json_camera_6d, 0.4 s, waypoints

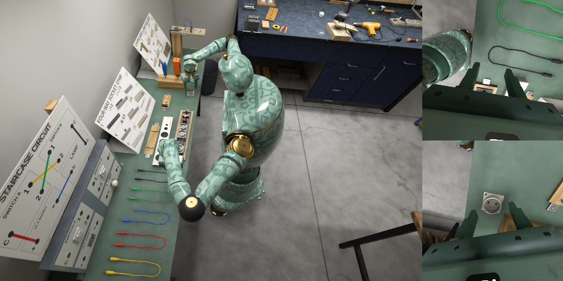R -141 -362 1477, -6 56 83, -91 32 -28, 65. L -191 149 1085, -6 56 83, -100 -10 -1, 52. Base. Camera 1085, 6 -56 -83
{"right": {"position": [-0.141, -0.362, 1.477], "rotation": [0.416, 0.769, -0.486, -0.908, 0.316, -0.277], "gripper": 0.065}, "left": {"position": [-0.191, 0.149, 1.085], "rotation": [-0.078, 0.824, -0.561, -0.995, -0.098, -0.005], "gripper": 0.052}, "base": [0.000, 0.000, 0.000]}

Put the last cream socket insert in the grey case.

{"right": {"position": [-0.143, -0.344, 1.507], "rotation": [0.418, 0.773, -0.478, -0.907, 0.321, -0.274], "gripper": 0.065}, "left": {"position": [-0.191, 0.150, 1.085], "rotation": [-0.078, 0.824, -0.561, -0.995, -0.100, -0.007], "gripper": 0.052}, "base": [0.000, 0.000, 0.000]}
